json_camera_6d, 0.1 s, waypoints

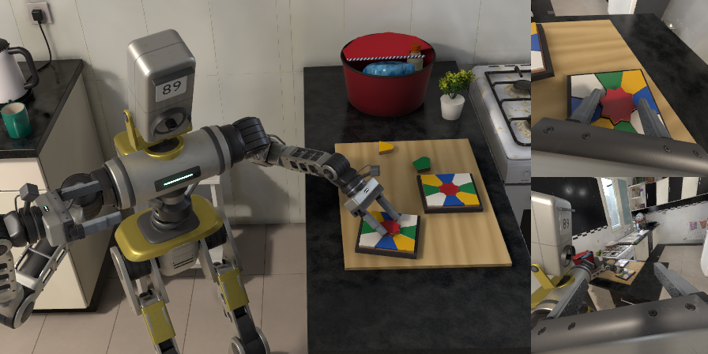R -309 48 1316, 86 -28 42, 51 47 -72, 110. L 333 125 1863, 68 73 -2, -59 52 -62, 63. Base. Camera 2131, -7 -79 -61
{"right": {"position": [-0.309, 0.048, 1.316], "rotation": [-0.002, -0.835, -0.551, 0.510, 0.473, -0.719], "gripper": 0.110}, "left": {"position": [0.333, 0.125, 1.863], "rotation": [0.440, -0.433, -0.787, -0.587, 0.524, -0.617], "gripper": 0.063}, "base": [0.000, 0.000, 0.000]}

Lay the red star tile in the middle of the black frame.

{"right": {"position": [-0.309, 0.048, 1.316], "rotation": [-0.002, -0.835, -0.551, 0.509, 0.473, -0.719], "gripper": 0.110}, "left": {"position": [0.333, 0.127, 1.865], "rotation": [0.444, -0.431, -0.785, -0.580, 0.529, -0.619], "gripper": 0.052}, "base": [0.000, 0.000, -0.001]}
